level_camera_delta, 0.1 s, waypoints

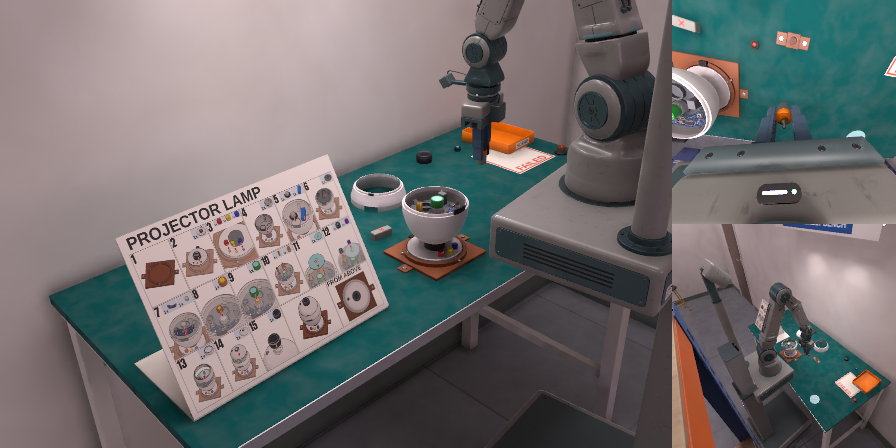R 279 632 1447, 1 100 0, 57 0 82, 21. Base. Camera 790, -2 48 88, 100 5 0

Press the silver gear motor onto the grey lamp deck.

R471493474501497501479 B500500500
